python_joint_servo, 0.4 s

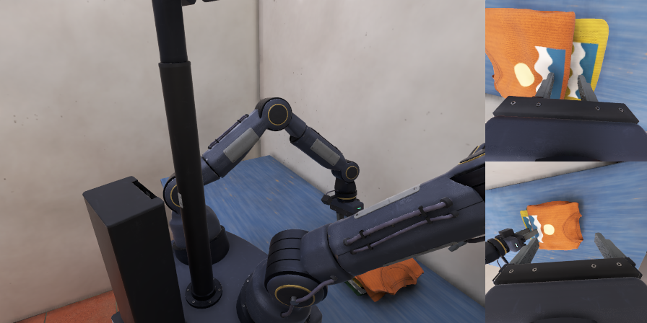R joints 52 31 51 89 -28 67 -159, 485 -321 251, 9 30 -95, -31 -90 -31, 110. L joints -30 65 -6 75 0 47 10, 504 -85 91, -7 -20 -98, 29 93 -21, 46. Torso joints 573. Base. Camera -271 -446 731, 59 69 -42, 74 -67 -4
right.servo_j([0.914, 0.539, 0.892, 1.549, -0.486, 1.176, -2.770])
right.gripper.move(0.110)
left.servo_j([-0.520, 1.135, -0.113, 1.310, -0.005, 0.823, 0.175])
left.gripper.move(0.046)
torso.move(0.573)
base.move(0.000, 0.000, 0.000)

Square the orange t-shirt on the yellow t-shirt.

left.servo_j([-0.514, 1.153, -0.112, 1.309, -0.006, 0.805, 0.172])
